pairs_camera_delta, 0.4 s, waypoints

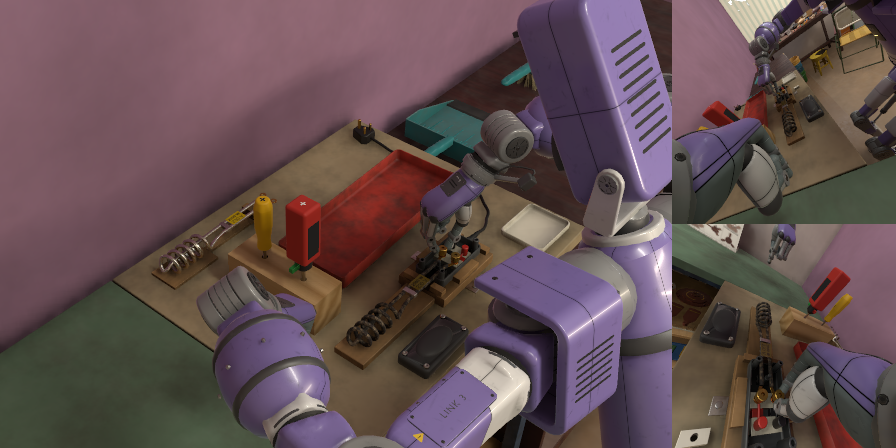R 186 37 1557, -2 77 64, -93 22 -29, 1, tips 15 36 124, 16 60 125, 6 43 71, -10 40 64. L -60 191 1242, -2 77 64, -49 55 -68, 0, tips 21 -44 80, 17 -46 124, 6 -44 75, -10 -40 66. Base. Camera 1926, 2 -77 -64

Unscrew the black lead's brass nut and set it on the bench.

R: position x=+0 y=+1 z=-1 rotation rx=+0.8 ry=-35.4 rz=-29.1 grip=-1 thumb thumb_x=+1 thumb_y=+10 thumb_z=-3 index index_x=+2 index_y=-13 index_z=-4 middle middle_x=+0 middle_y=+0 middle_z=-4 ring ring_x=+0 ring_y=+0 ring_z=-4 | L: position x=+0 y=+0 z=+0 rotation rx=+0.1 ry=+0.1 rz=+0.0 thumb thumb_x=+0 thumb_y=+0 thumb_z=-1 index index_x=-1 index_y=-1 index_z=+1 middle middle_x=+0 middle_y=+0 middle_z=+1 ring ring_x=+0 ring_y=+0 ring_z=+1 | base forward=-1 left=+0 turn_left=+0.0
